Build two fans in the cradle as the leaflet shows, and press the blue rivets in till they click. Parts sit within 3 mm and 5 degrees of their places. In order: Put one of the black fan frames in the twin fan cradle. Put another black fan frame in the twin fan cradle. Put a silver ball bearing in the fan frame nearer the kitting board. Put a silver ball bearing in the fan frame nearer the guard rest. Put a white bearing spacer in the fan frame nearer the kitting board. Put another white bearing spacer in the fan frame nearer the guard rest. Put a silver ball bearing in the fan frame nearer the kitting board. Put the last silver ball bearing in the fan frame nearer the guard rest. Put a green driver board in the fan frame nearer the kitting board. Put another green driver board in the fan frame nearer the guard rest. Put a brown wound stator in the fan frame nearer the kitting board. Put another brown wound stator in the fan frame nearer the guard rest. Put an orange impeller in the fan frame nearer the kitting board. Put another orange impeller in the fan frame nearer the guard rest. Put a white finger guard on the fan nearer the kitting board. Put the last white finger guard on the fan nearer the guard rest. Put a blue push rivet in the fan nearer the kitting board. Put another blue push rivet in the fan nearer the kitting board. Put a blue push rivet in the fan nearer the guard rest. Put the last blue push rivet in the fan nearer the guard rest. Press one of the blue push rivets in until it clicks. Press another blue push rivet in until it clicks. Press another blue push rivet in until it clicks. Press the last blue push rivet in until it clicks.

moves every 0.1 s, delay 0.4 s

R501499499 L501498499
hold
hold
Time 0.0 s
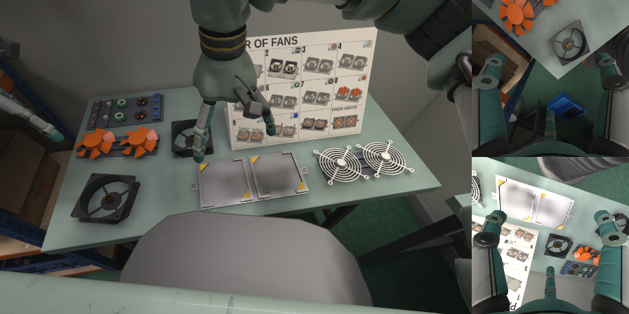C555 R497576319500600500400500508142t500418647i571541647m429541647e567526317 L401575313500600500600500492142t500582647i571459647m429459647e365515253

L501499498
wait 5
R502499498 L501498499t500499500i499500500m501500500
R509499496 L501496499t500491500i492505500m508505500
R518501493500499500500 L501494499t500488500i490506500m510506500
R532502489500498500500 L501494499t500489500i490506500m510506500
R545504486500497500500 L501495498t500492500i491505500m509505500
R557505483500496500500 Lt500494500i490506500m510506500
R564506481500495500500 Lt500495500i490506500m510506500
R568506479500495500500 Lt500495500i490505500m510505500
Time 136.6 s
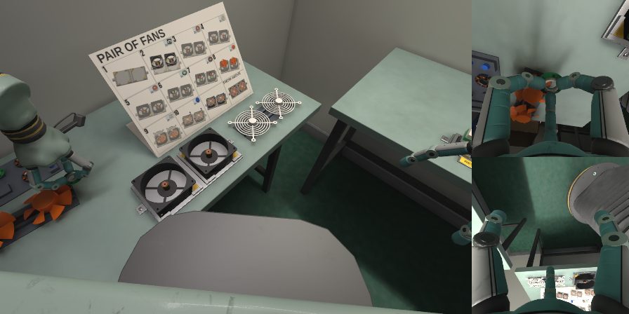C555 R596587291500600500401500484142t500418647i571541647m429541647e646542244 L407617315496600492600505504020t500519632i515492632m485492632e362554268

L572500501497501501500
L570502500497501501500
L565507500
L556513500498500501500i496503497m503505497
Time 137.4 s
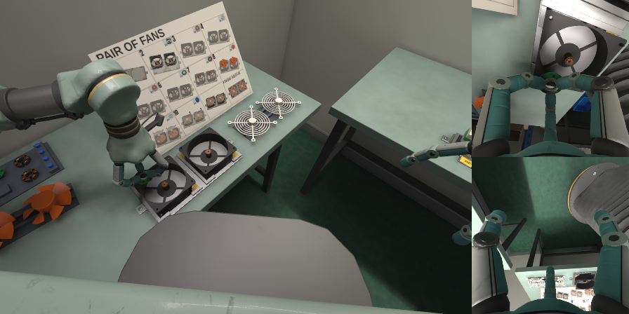C555 R595587291500600500401500484142t500418647i571541647m429541647e646542244 L451619316492599486600508502020t500519632i515492632m484493632e386563304

hold
hold
hold
hold
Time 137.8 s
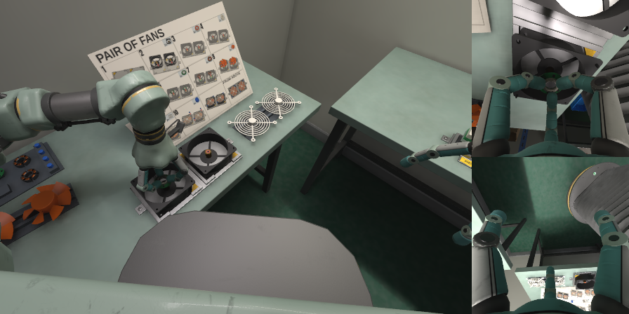C555 R595587291500600500401500484142t500418647i571541647m429541647e646542244 L455623316492599485600509502020t500519632i516492632m484494632e392567309

hold
L499500499
L498500499
hold
Li496504497m505501497
hold
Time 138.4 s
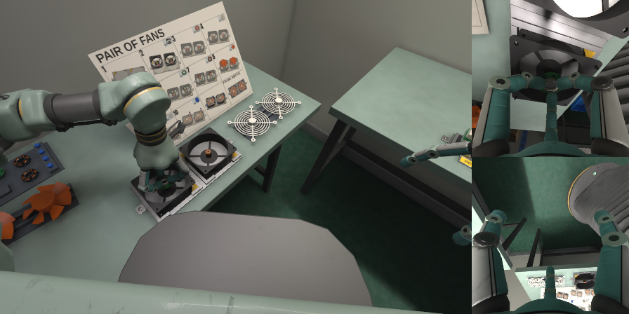C555 R595587291500600500401500484142t500418647i571541647m429541647e646542244 L455623316492599485600509502020t500519632i516492632m484494632e392567309

hold
L499503500499501501500
L498507501497502501500
L499509501
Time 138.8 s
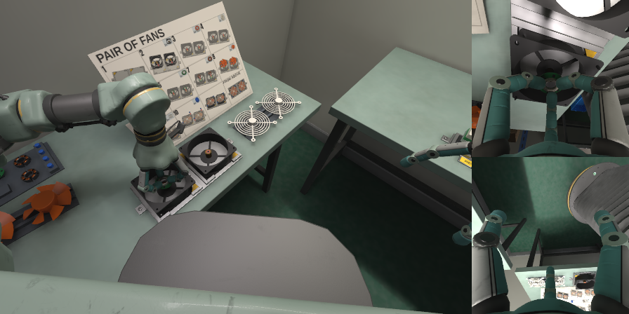C555 R595587291500600500401500484142t500418647i571541647m429541647e646542244 L455624316492599485600509502020t500519632i516492632m484493632e391567308

L499508501
L499505499
L498503497501500500500
L497502496506500497500t500495497m506500497
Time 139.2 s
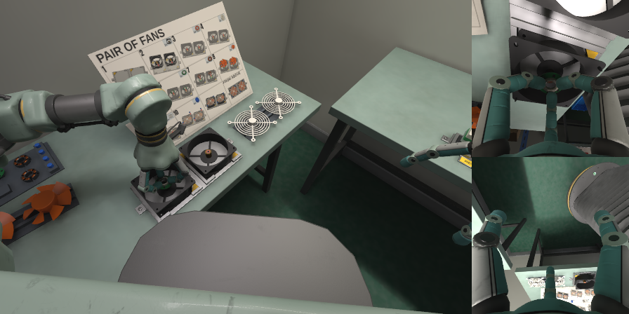C555 R595587291500600500401500484142t500418647i571541647m429541647e646542244 L455625316491598483600510501020t500519632i516492632m484493632e392567309

L497502496511500495500
L498502497513500493500
L499502498512500493500
L499501498508500495500
